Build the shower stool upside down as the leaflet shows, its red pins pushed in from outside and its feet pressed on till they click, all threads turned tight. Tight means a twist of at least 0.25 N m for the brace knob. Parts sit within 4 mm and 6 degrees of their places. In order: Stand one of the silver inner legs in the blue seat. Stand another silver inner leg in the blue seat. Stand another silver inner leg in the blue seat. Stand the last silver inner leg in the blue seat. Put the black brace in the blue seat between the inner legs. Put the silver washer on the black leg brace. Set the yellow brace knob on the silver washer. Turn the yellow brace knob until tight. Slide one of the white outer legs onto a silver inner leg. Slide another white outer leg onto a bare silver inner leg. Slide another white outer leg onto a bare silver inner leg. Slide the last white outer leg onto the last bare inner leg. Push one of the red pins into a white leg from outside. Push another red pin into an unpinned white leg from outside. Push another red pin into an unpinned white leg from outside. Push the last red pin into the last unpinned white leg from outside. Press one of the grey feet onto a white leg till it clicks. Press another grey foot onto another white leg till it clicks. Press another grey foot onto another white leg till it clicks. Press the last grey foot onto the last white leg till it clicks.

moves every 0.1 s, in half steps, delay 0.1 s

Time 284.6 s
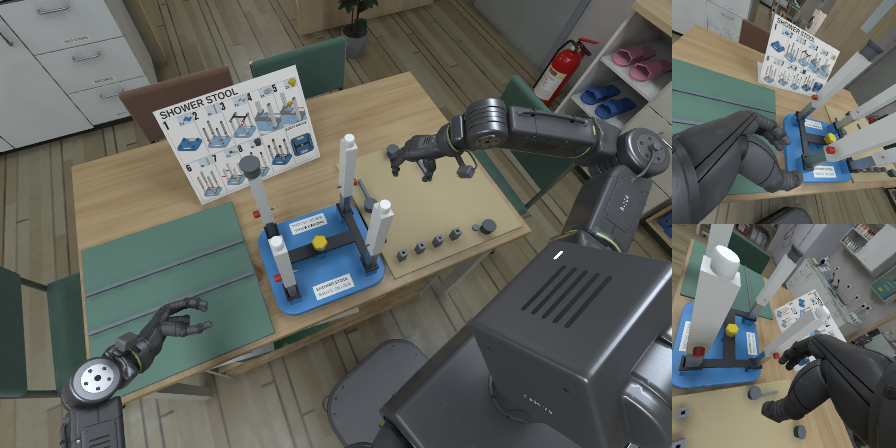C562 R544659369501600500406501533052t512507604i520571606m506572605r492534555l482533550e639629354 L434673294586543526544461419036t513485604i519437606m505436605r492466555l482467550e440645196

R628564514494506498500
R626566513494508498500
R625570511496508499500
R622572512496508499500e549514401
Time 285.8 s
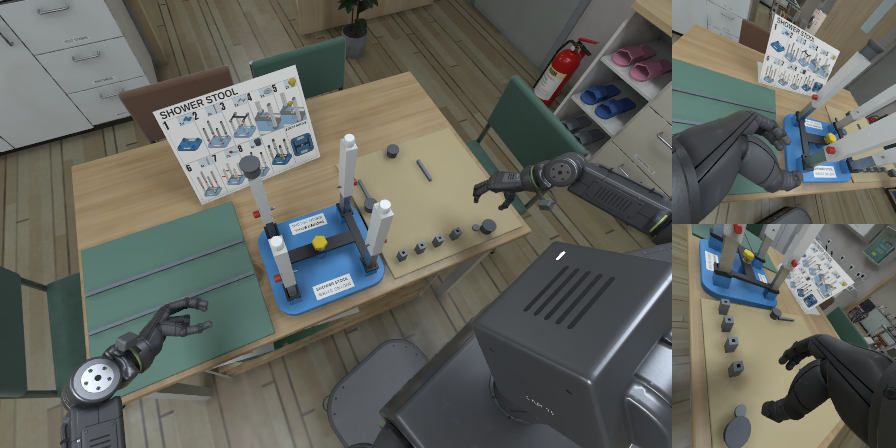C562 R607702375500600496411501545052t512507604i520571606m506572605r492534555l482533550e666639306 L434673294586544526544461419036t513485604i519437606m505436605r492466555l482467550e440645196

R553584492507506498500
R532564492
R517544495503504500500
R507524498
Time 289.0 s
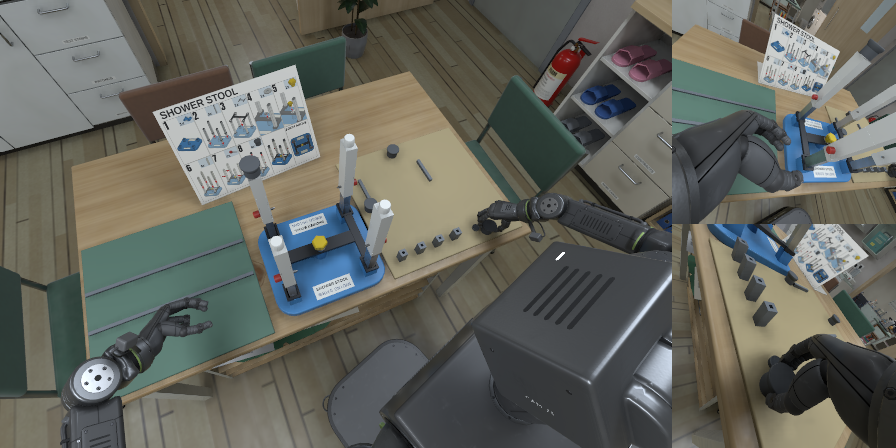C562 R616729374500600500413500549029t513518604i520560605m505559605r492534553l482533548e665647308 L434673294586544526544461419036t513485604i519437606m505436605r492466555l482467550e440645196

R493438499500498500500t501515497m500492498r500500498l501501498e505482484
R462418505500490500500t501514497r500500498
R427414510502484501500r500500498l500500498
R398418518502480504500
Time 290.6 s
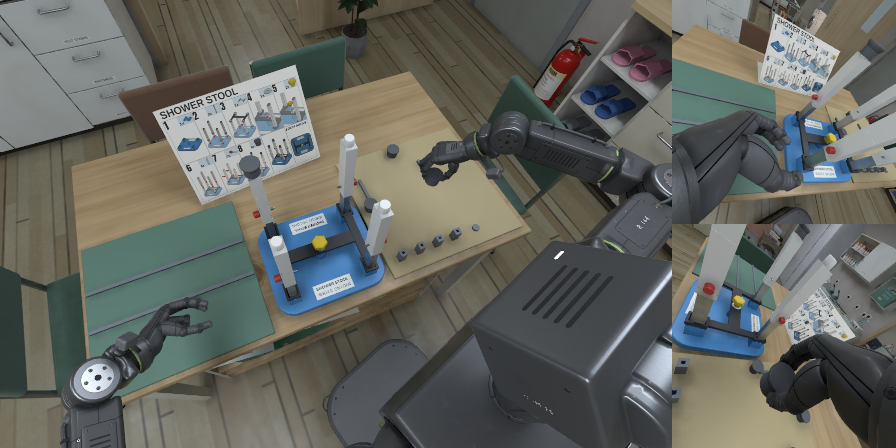C562 R557673383492600501403492523028t513518604i520559605m505559605r491535547l482535542e648634345 L434673294586544526544461419036t513485604i519437606m505436605r492466555l482467550e440645196

R409392501
R408394500499498502500
R404396497500498500500e415444560
R399400498500498497500e402434557
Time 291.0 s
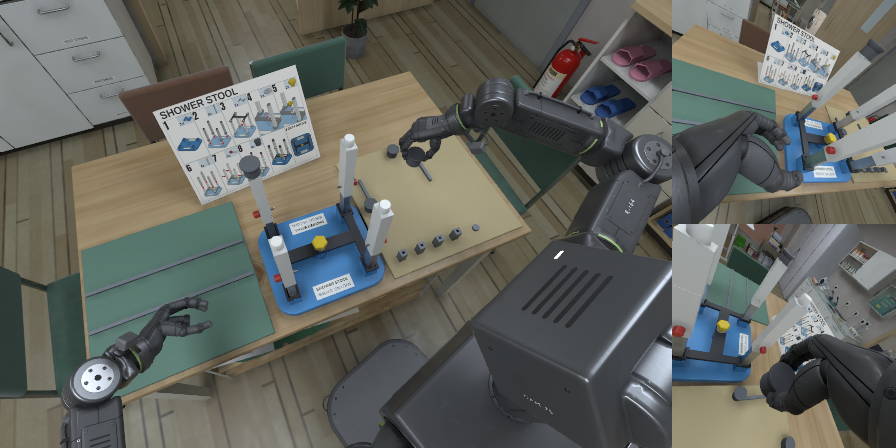C562 R541654383492600500403492521028t513518604i520559605m505559605r491535547l482536542e635626357 L434673294586544526544461419036t513485604i519437606m505436605r492466555l482467550e440644196

R396406498501498496500e396430549
R389416497501498493500
R387428496501496493500
R396448495501496493500
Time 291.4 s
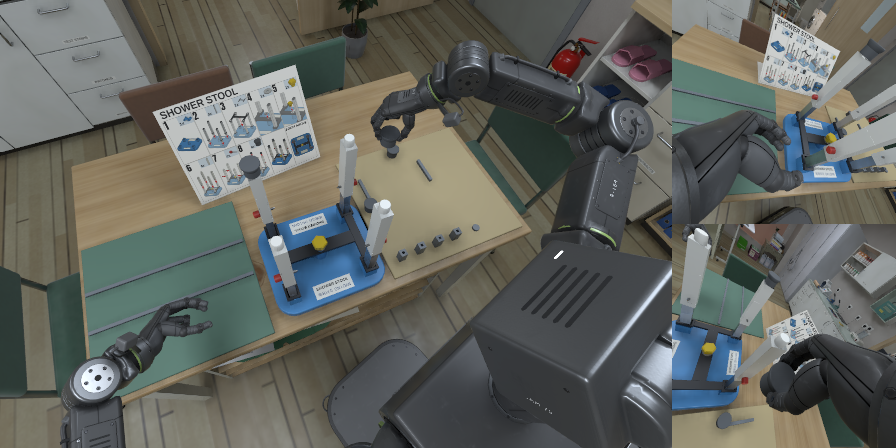C562 R525640383495600500402495520028t513518604i520559605m505559605r491535547l482536542e621617363 L434673294586544526544461419036t513485604i519437606m505436605r492466555l482467550e440644196

R413470496502494494500
R440490498
R462502500501496498500
R482506500501496498500
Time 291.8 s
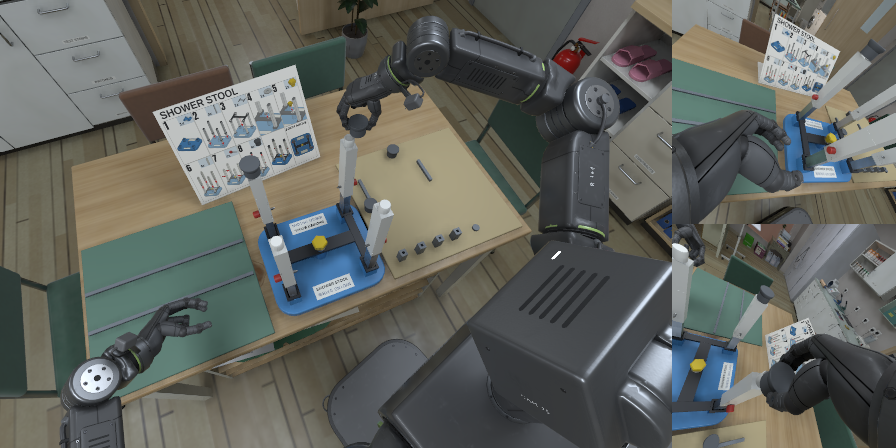C562 R509634383500600500401500517028t513518604i520559605m505559605r491535547l482536542e603610367 L434673294586543526544461419036t513485604i519437606m505436605r492466555l482467550e440644196

hold
hold
hold
hold
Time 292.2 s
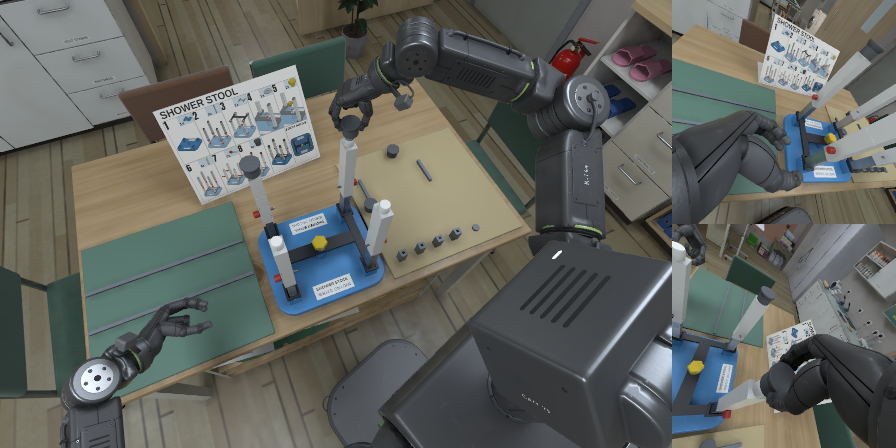C562 R506634383501600500401501515028t513518604i520559605m505559605r491535547l482536542e600610367 L434673294586543526544461419036t513485604i519437606m505436605r492466555l482467550e440644196

R501500498
R501502498t501518495i498489497m500490496
R501514498499500504500t503530489i498483495m500485494r500500501l500499501
R503528500498500506500t504537484i497479493m500481492r500501501
R503536500r500501500
R503534500t504537483i497478492m499480491e506510502
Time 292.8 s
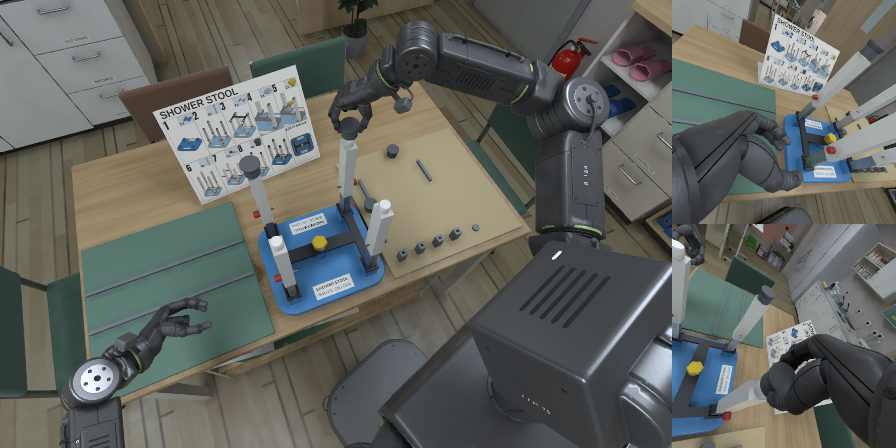C562 R506637383499600500401499515027t512520604i521559605m506559605r491536548l481535543e602612368 L434673294586543526544461419036t513485604i519437606m505436605r492466555l482467550e440644196

R503532500499500502500
R501530498
R503530497
R503530500t507536483l501501499
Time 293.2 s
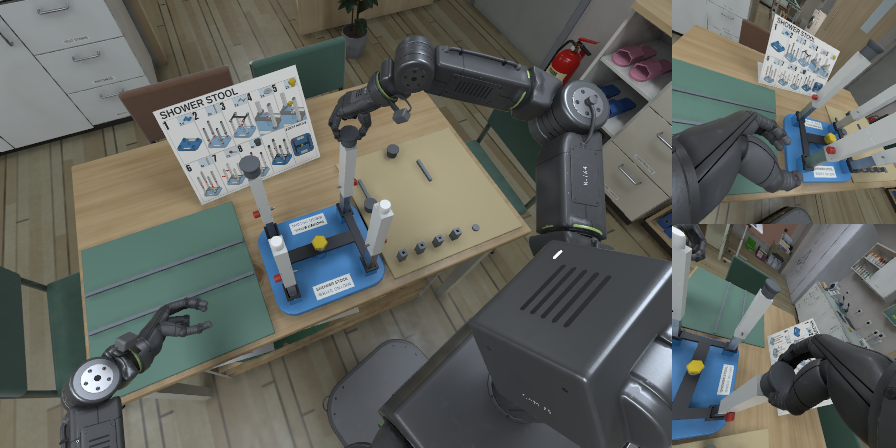C562 R506643383497600499401498515026t510520604i523558605m507559605r491536547l481535543e603613368 L434673294586543526544461419036t513485604i519437606m505436605r492466555l482467550e440644196

R503530500
R502524501t507536484i495480494
R502508501
R503494503
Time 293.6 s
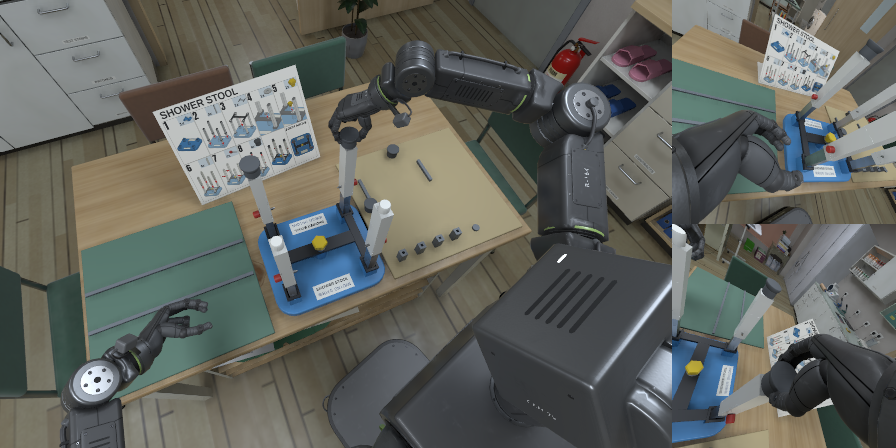C562 R506643382497600500401497515026t510520604i522557605m507559605r491536547l482535542e603614368 L434673294586543526544461419036t513485604i519437606m505436605r492466555l482467550e440645196

R503488503
R503486500
hold
R504488498
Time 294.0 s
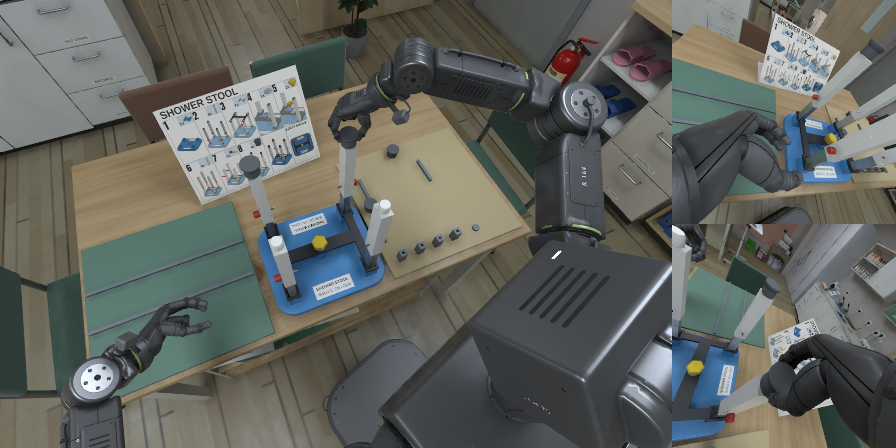C562 R506642383497600499401498515026t510519604i522558606m507559605r491536547l482536542e603614368 L434673294586543526544461419036t513485604i519437606m505436605r492466555l482467550e440644196

hold
hold
R501498498t503520494i497489497m498490496
R501502498t499500500i500499500m500499500
Rt500499500i500501500m500501500
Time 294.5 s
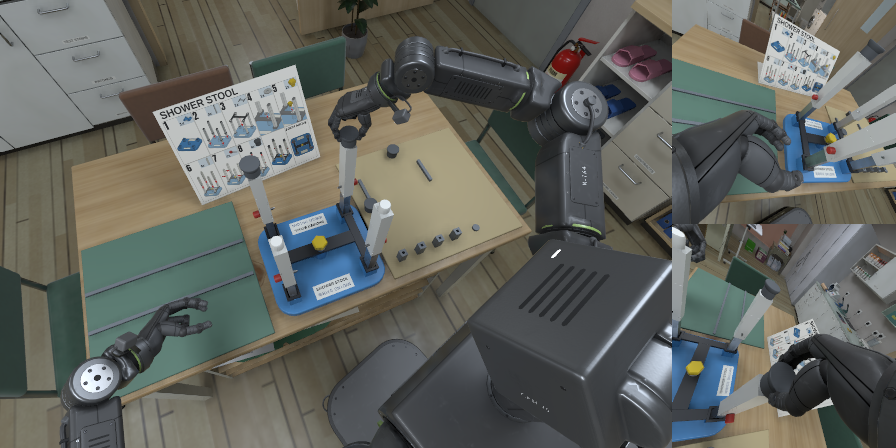C562 R506642383497600499401497515028t510518604i522558606m507559605r491536547l482536542e603614368 L434673294586543526544461419036t513485604i519437606m505436605r492466555l482467550e440644196

Rt500499500i500502500m501502500
Rt501500500i500502500m501502500
R503498500t501499500i500503500m501502500
Rt501493500i499508500m499508500r500498502l500499503
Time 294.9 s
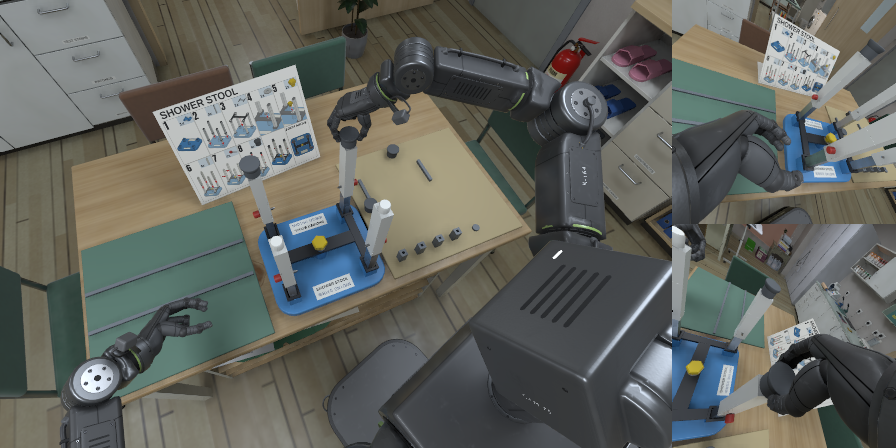C562 R506643383498600499401498515032t510516604i522561606m508561605r491536547l482536542e602614368 L434673294586543526544461419036t513485604i519437606m505436605r492466555l482467550e440644196

R504492498t502487500i499512500m498513500r500499503l500499502
R501472498t502490500i498510499m498510500r500498506l501498505
R503450503t501500500i499500499m499499500r500500504l500499502
R504440527503498503500t500501500i499501500m499499500r500500502l501498503e487474494
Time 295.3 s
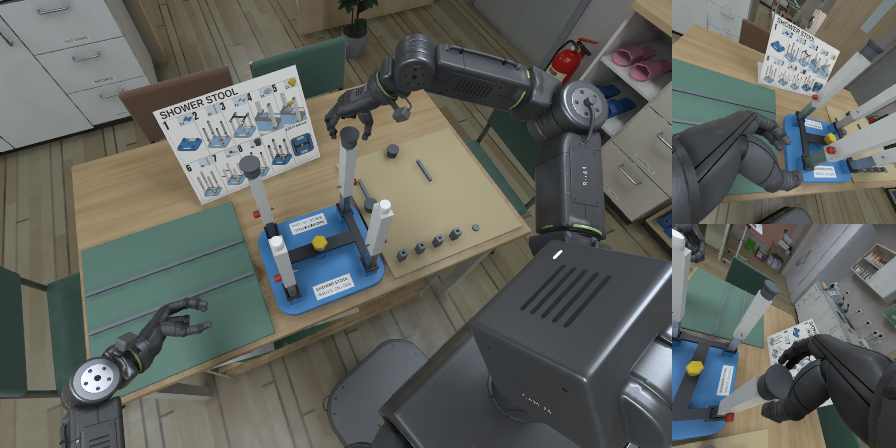C562 R506639383498600499401498515053t512506604i520571605m506572605r491534552l482533547e602612368 L434673294586543526544461419036t513485604i519437606m505436605r492466555l482467550e440644196

R511448553505496504500t500501500r500500502l500499502e490486497
R521496576508488506500i500502500e500512503
R532546585508482506500m500501500
R542592575508474506500r500500502l500500501
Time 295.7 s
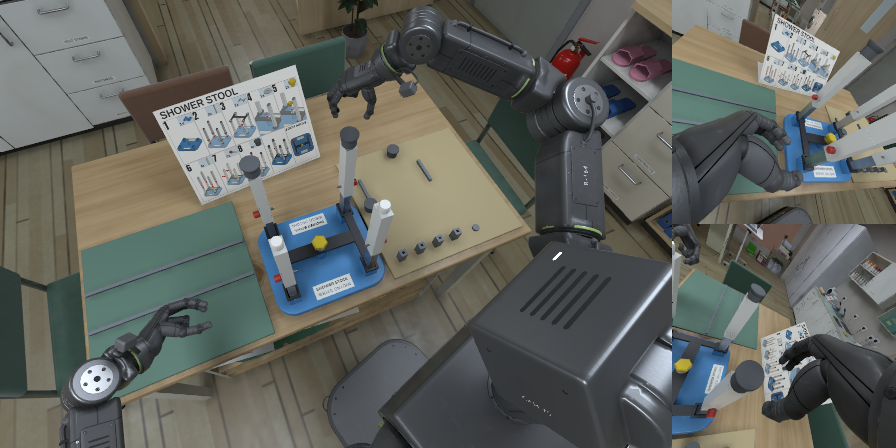C562 R507634392495600502401495511052t512507604i520572606m505571605r491534554l482532549e601611368 L434673294586543526544461419036t513485604i519437606m505436605r492466555l482467550e440644196

R550614559505470504500
R556624533504466501500
R555626514503466500500l501500501
R555628496501464498500e528554500
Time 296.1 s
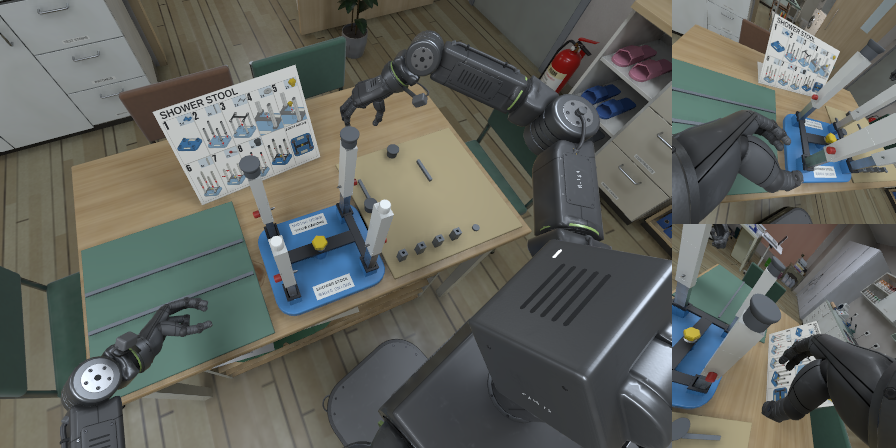C562 R517656402493600503401493490052t512507604i520572605m505571605r491534556l482532550e607625369 L434673294586544526544461419036t513485604i519437606m505436605r492466555l482467550e440644196

R553630486500464497500e525546497
R549630478499466494500
R544630471499468494500
R536630468498470493500
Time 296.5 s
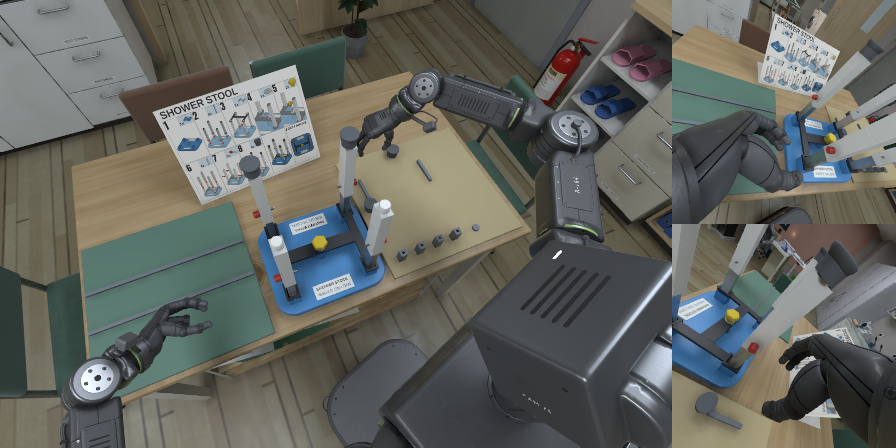C562 R525679399495600502405496469052t512507604i520572605m505571605r491534556l482532550e612633369 L434673294586544526544461419036t513485604i519437606m505436605r492466555l482467550e440644196

R531632466498474493500
R518634468498478493500
R509632474498480496500e476546501
R500618482498484496500
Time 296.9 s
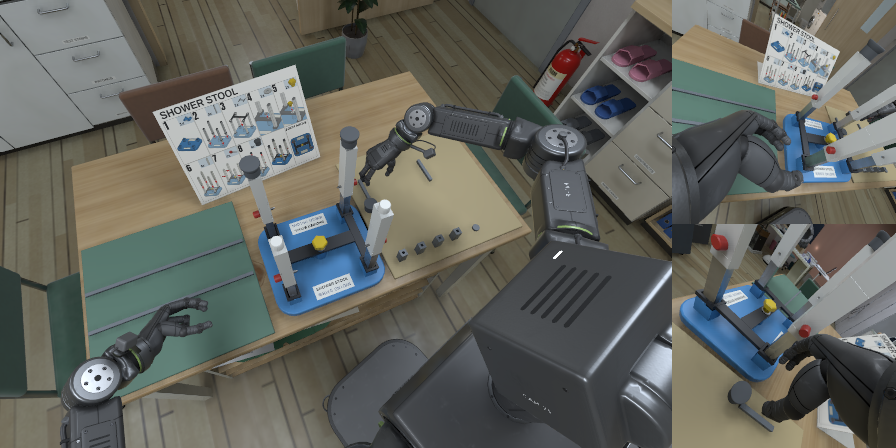C562 R529702394498600500410498456052t512507604i520572605m505571605r491534556l482532550e610642369 L434673294586544526544461419036t513485604i519437606m505436605r492466555l482467550e440644196

R496598489500488497500
R494570495501490498500
R497548497
R498526499500494500500
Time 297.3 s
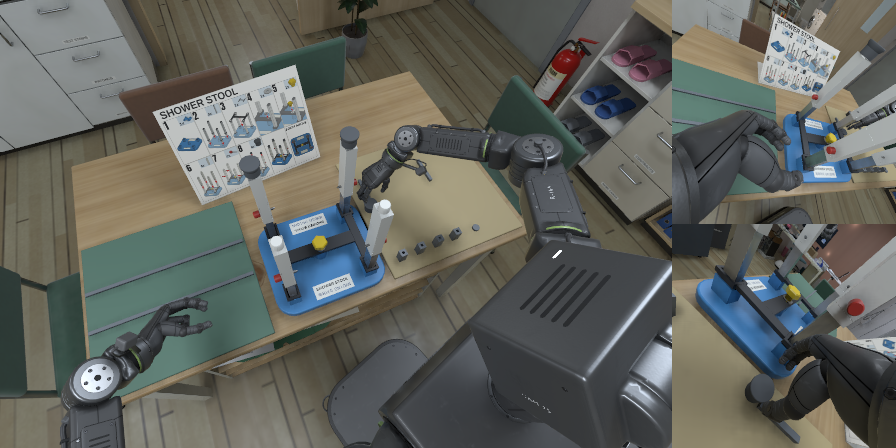C562 R528716393500600499413499450052t512507604i520572605m505571605r491534556l482532550e606647369 L434673294586544526544461419036t513485604i519437606m505436605r492466555l482467550e440644196

hold
R500504500
hold
R501500498
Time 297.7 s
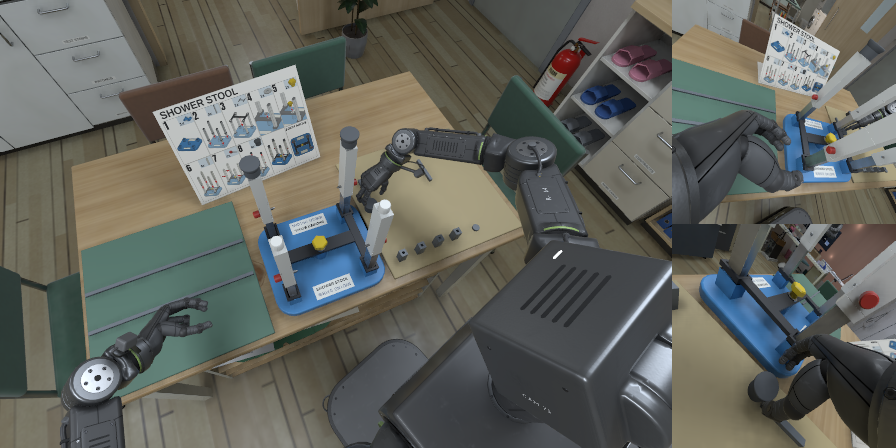C562 R528719393500600499414499448052t512507604i520572605m505571605r491534556l482532550e604649369 L434673294586544526544461419036t513485604i519437606m505436605r492466555l482467550e440644196

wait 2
R501498498
R501502498
R500518497502500501500
R500538497503500500500
R500552497
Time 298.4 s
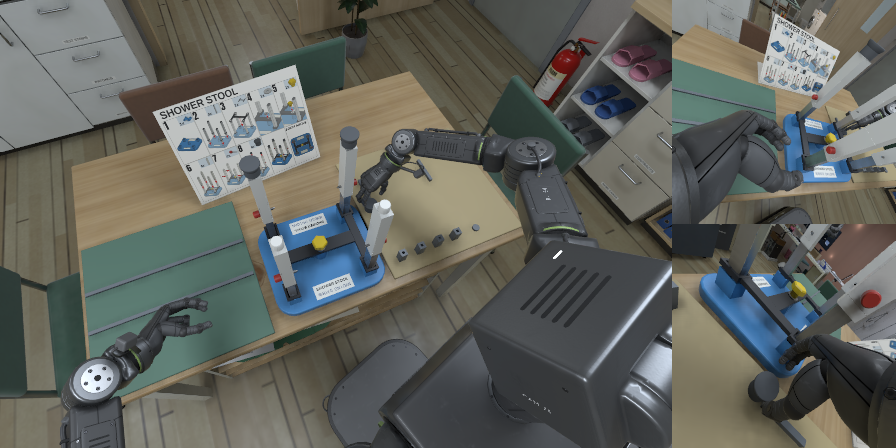C562 R527720393500600499414499449052t512507604i520572605m505571605r491534556l482532550e604649369 L434673294586543526544461419036t513485604i519437606m505436605r492466555l482467550e440644196

R501552498t500504500i500497500m500497500
R501538498t500506500i500495500m500495500
R503522500i500495500m500495500
Rt500505500i500495500m500495500
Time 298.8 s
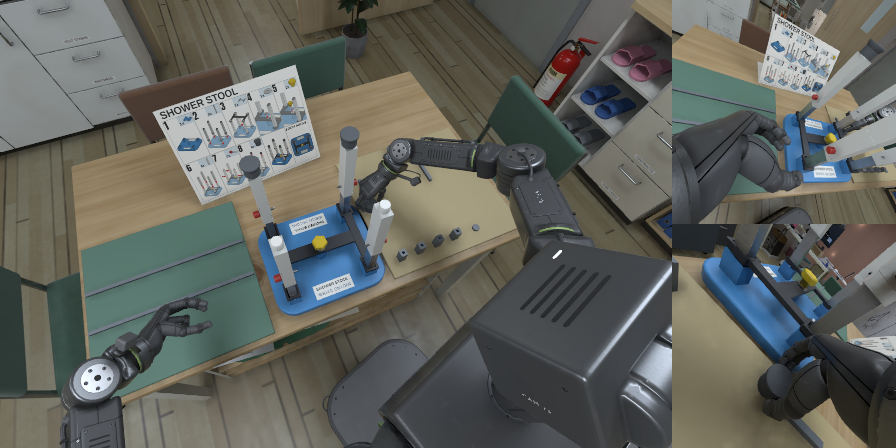C562 R527728393500600500414500448047t512510604i520569605m505569605r491534556l482532550e601654368 L434673294586544526544461419036t513485604i519437606m505436605r492466555l482467550e440644196

Rt500504500i500495500m500495500
Rt500504500i500495500m500495500
Rt500504500i500495500m500495500
Ri500495500m500495500
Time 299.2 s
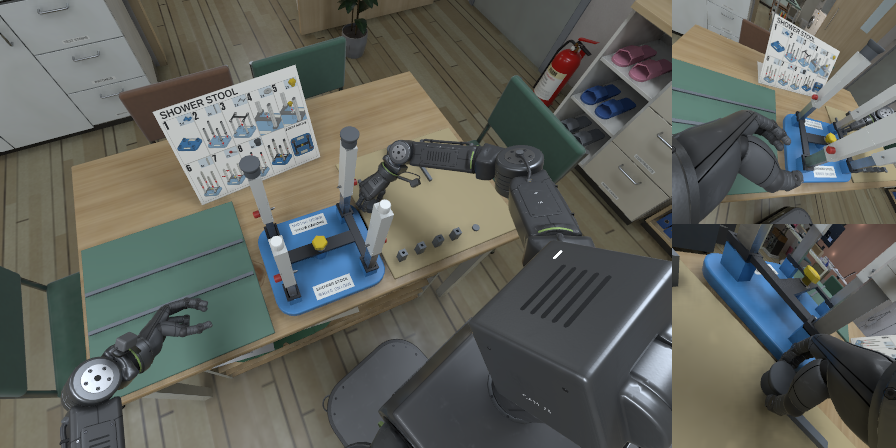C562 R527729393500600500414500449035t512515604i520563605m505563605r491534556l482532550e601654368 L434673294586544526544461419036t513485604i519437606m505436605r492466555l482467550e440644196

Rt500504500i500495500m500494500
Rt500502500i500499500m500498499
Rt501508498i499497499m500497498r500500498l500501499
Rt501515497i499495498m500495497l500500498
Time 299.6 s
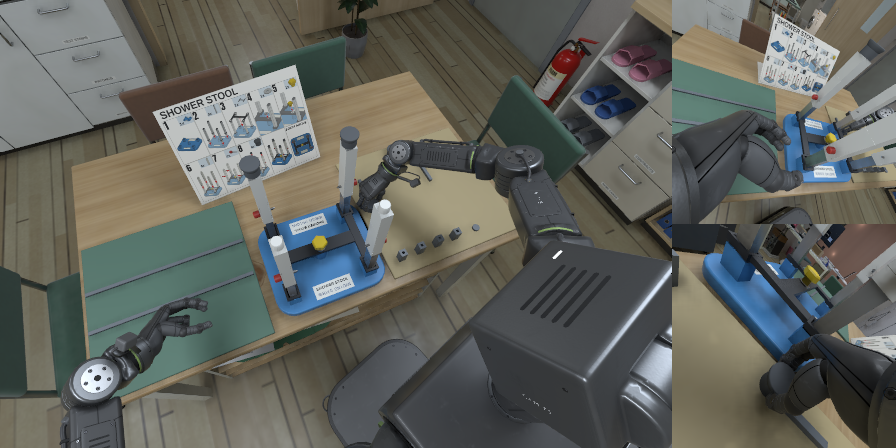C562 R527729393500600500414500449031t512516605i520560606m505560606r491534556l482532550e601654368 L434673294586543526544461419036t513485604i519437606m505436605r492466555l482467550e440644196

R501494498t501515497i499493499m500493498r500500497
R501468498t501514497i499492498m500492498l501500498e507478503
R504434495r500500498l501501498e521460506
R514400486503502503500r500500498e549446503
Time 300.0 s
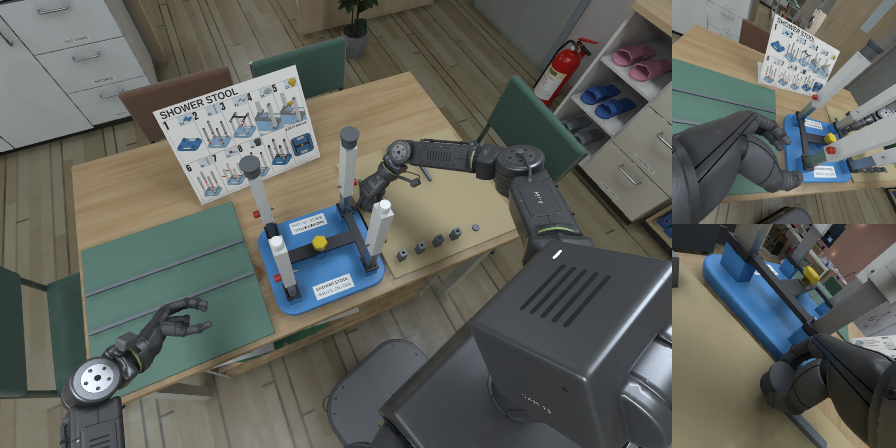C562 R527727393500600501414500448029t513518604i520560605m506559605r492534553l483533548e602651368 L434673294586543526544461419036t513485604i519437606m505436605r492466555l482467550e440644196

R524380471505502504500r500500498l500500498e569438497
R529374454507502503500e581436489
R524374442507502503500m499493498r500500498l500500498e574440485
R510376431506502502500
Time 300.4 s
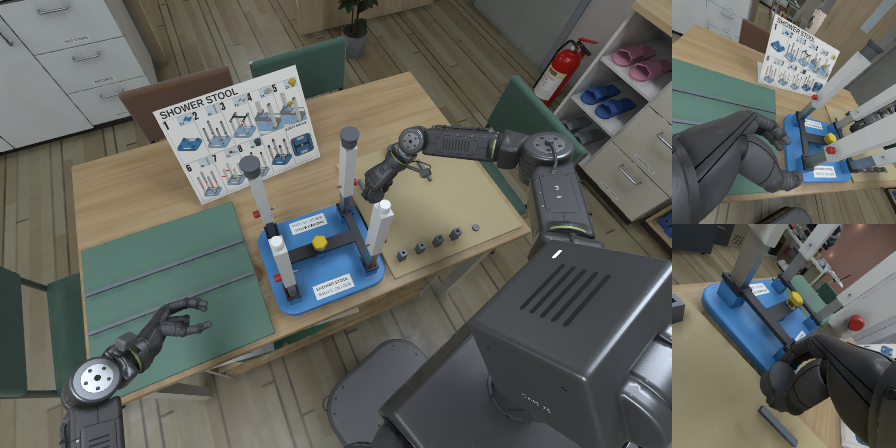C562 R531707388498600504414501450029t513518604i520560605m506559605r492534551l482533546e615640367 L434673294586543526544461419036t513485604i519437606m505436605r492466555l482467550e440644196

R495378427503502503500
R478382423502502501500r500501498l500501499
R465386423
R452392422498502499500
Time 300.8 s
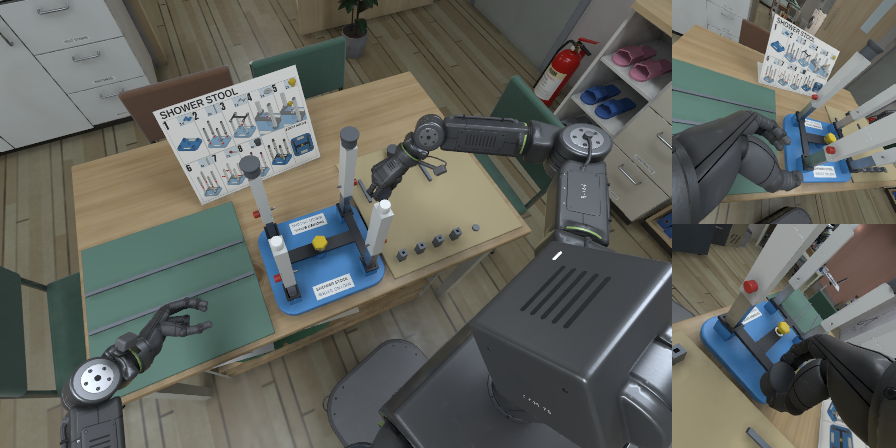C562 R529686375497600508413501451029t513518604i520560605m505559605r492535549l482534544e620634366 L434673294586543526544461419036t513485604i519437606m505436605r492466555l482467550e440645196

R442396422e456460516
R434400423497502497500e441454519
R428402424497504497500t500514497r500501499l500501499
R424408423497504497500t500511498i499494499m500494498
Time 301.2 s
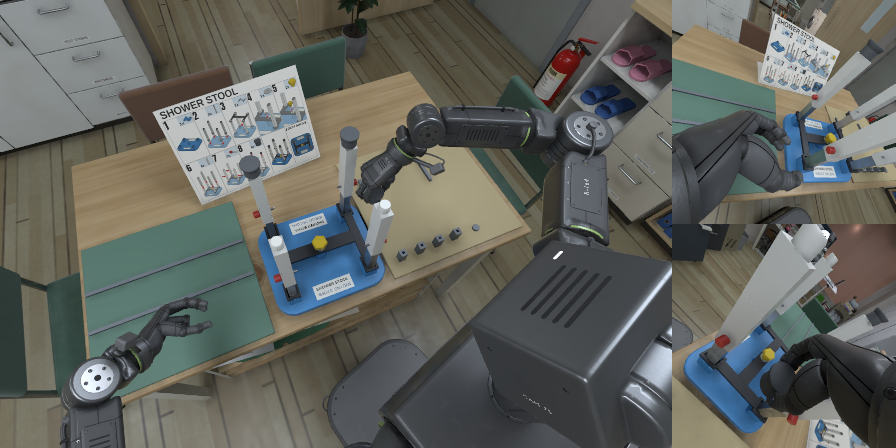C562 R521671364498600507412502452029t513518604i520560605m505559605r492535548l482534544e615628368 L434673294586543526544461419036t513485604i519437606m505436605r492466555l482467550e440644196

R421410423496504499500t500510498m500495498
R417414425496504499500t500509498i500495499
R414416425496504499500e402444500
R412420424496506499500t500511498i500494499e397438491
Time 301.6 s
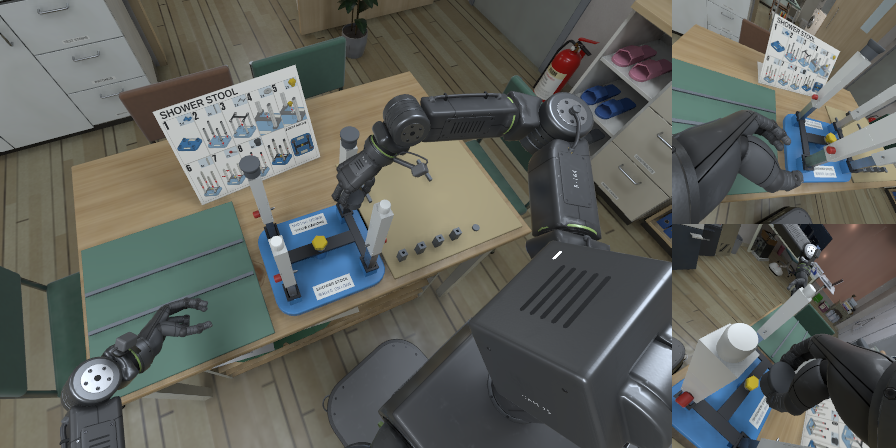C562 R505653349500600505411503454029t512518604i520560605m505559605r492536547l482535543e595618370 L434673294586544526544461419036t513485604i519437606m505436605r492466555l482467550e440644196

R411422423494506501500t500513498i499493499m500494499e396440482
R409426421496506502500t500515497m500493498e396446475
R409432421496506502500t501514497e394450468
R409440421496508502500e396452460
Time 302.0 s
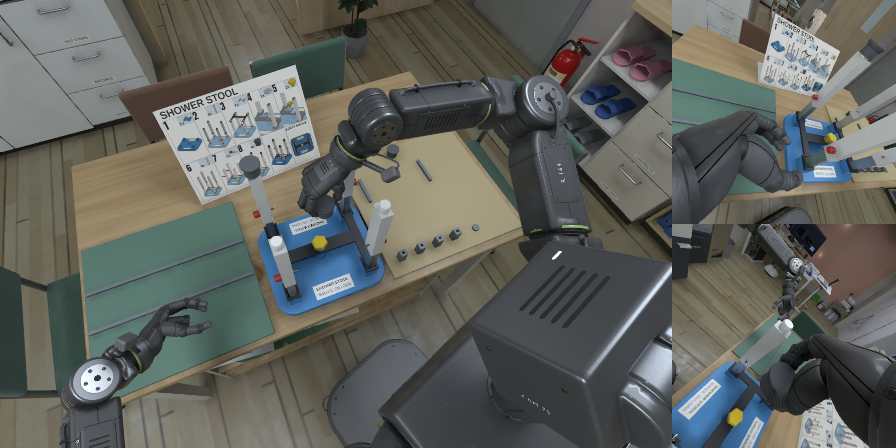C562 R489640336501600502410502457029t512519604i520560605m505559605r492536547l482535543e577607366 L434673294586543526544461419036t513485604i519437606m505436605r492466555l482467550e440644196

R412452424497510503500i499492498
R429474435499508504500
R451496452499506504500
R475508474
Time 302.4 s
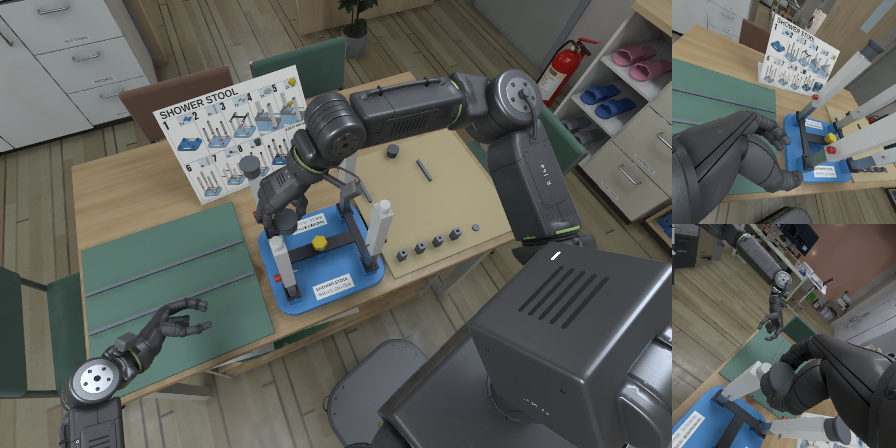C562 R474633323501600501408501462028t512518604i520560605m505559605r492536547l482535543e563602359 L434673294586543526544461419036t513485604i519437606m505436605r492466555l482467550e440645196

R490510490
R500506497500502503500t501509498i499495499m500495498
hold
Rm500495499
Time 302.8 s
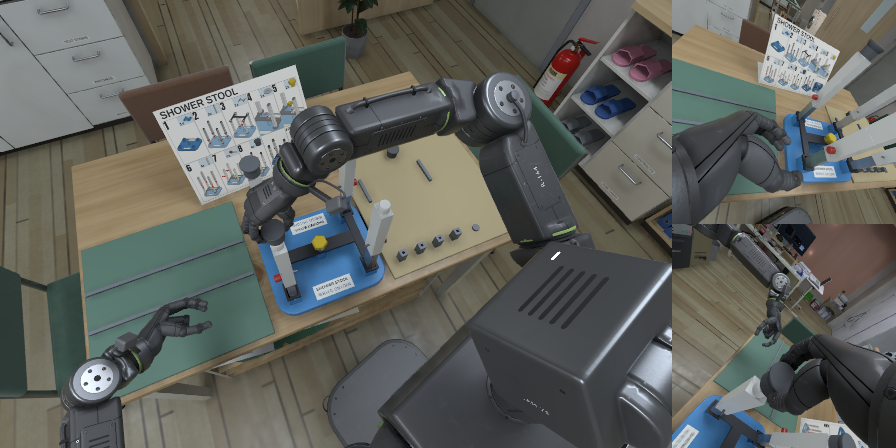C562 R472635321500600501407500463029t512518604i520560605m505559605r492536547l482535543e561602359 L434673294586543526544461419036t513485604i519437606m505436605r492466555l482467550e440645196

R503498500
hold
hold
hold
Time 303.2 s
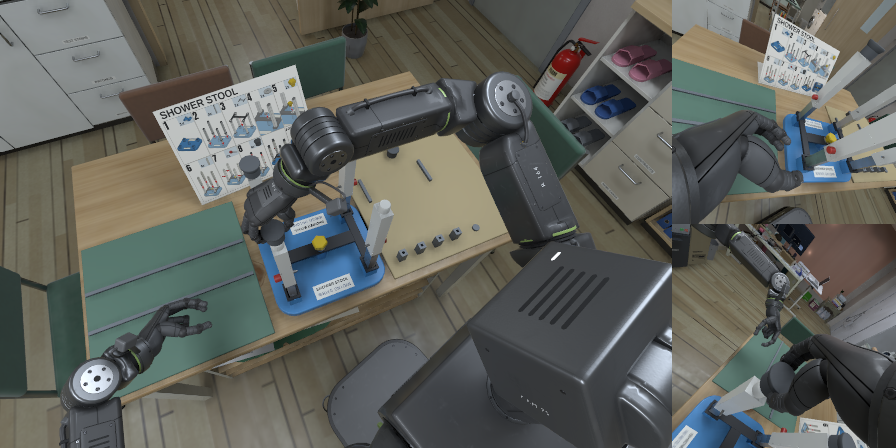C562 R471635321499600501407500463029t512518604i520560605m505559606r492536547l482535543e561602359 L434673294586543526544461419036t513485604i519437606m505436605r492466555l482467550e440645196

hold
R507498501
hold
hold
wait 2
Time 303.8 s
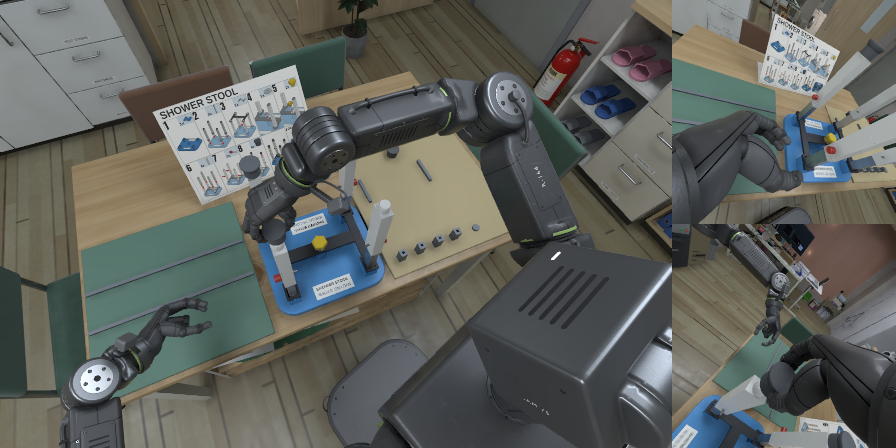C562 R472634321499600501407500463029t512518604i520560605m505559606r492536547l482535543e562602359 L434673294586543526544461419036t513485604i519437606m505436605r492466555l482467550e440645196

R501514498497500500500t501513498i499493499m500494498
R500528497496500502500t502522494i499489497m500490496l500500501
R501536498496500502500t503527491i499486496m500487495
R503536500
R503532500t503527491i498485496m499486495
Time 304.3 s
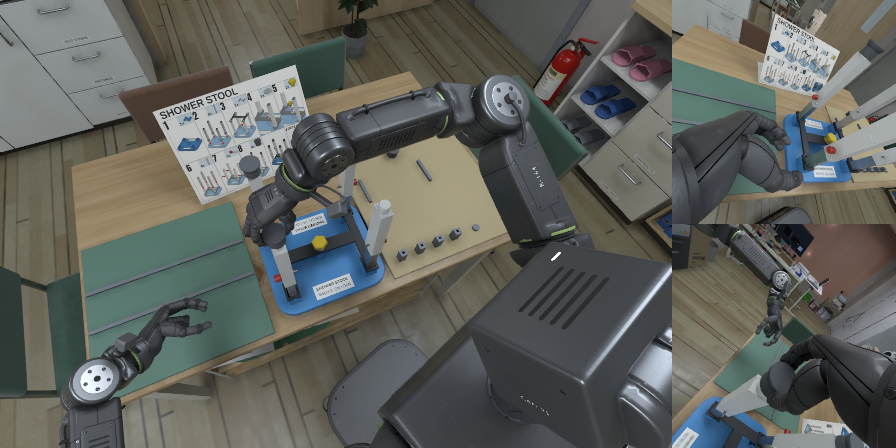C562 R471639321499600499407498463027t512519604i521559605m505559605r492536547l481535543e562605361 L434673294586543526544461419036t513485604i519437606m505436605r492466555l482467550e440645196

R504532498l500500499e499510504
R503530500e499510504
R503528500e499510504
Rt504531488i498483495m500484494e497510503
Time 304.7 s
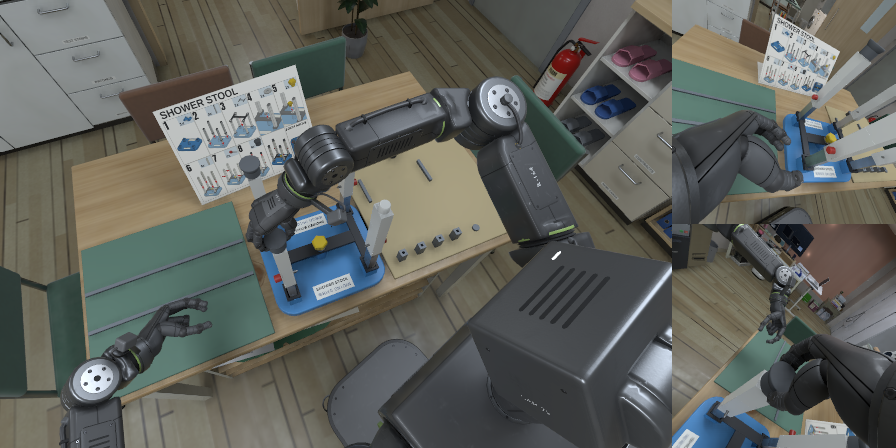C562 R472643321498600499407498463027t512519604i520559605m504558605r492536547l481535543e562606361 L434673294586543526544461419036t513485604i519437606m505436605r492466555l482467550e440644196

R502522501t505534486i498482494m500482493
R502504501t506537483i497480493m500481492
R503490500
R503484500
